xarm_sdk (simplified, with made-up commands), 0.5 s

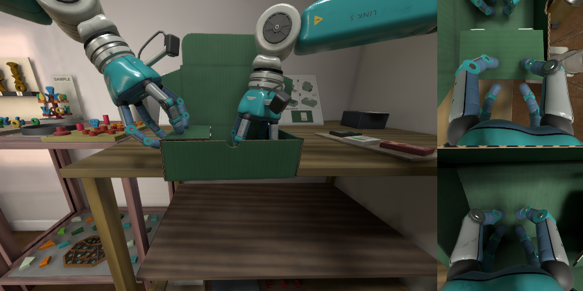R 463 -65 17, -1 16 -99, 69 71 11, 26, tips 0 -19 123, 20 0 123, 0 20 124, -19 0 123. L 432 88 71, 4 -54 -84, -69 -63 37, 48, tips 0 31 124, 32 0 124, 0 -31 123, -31 0 123. Base. Head 0 17. Camera 170 0 125, 96 0 -30, 0 -100 0
right.set_servo_cartesian([463.1, -64.8, 17.3, 173.7, -6.8, 136.7])
right.set_gripper_position(174)
right.move_thumb(0.0, -19.3, 122.7)
right.move_index(19.7, 0.0, 123.2)
right.move_middle(0.0, 19.9, 123.7)
right.move_ring(-19.0, 0.0, 122.8)
left.set_servo_cartesian([431.6, 87.5, 70.6, 156.5, -23.1, -37.8])
left.set_gripper_position(327)
left.move_thumb(0.0, 31.1, 123.7)
left.move_index(32.0, 0.0, 123.7)
left.move_middle(0.0, -30.7, 123.1)
left.move_ring(-30.8, 0.0, 123.1)
base.move(0.0, 0.0, 0.0)
head.move(-0.1, 17.2)

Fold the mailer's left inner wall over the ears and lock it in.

right.set_servo_cartesian([462.5, -64.6, 13.3, 173.8, -7.2, 136.7])
right.set_gripper_position(179)
right.move_thumb(0.0, -20.2, 123.2)
right.move_index(20.3, 0.0, 123.1)
right.move_middle(0.0, 20.4, 123.2)
right.move_ring(-20.1, 0.0, 123.2)
left.set_servo_cartesian([431.6, 82.6, 57.0, 172.8, -7.7, -42.3])
left.set_gripper_position(322)
left.move_thumb(0.0, 30.2, 122.7)
left.move_index(32.5, 0.0, 124.3)
left.move_middle(0.0, -30.8, 123.1)
left.move_ring(-30.9, 0.0, 123.1)
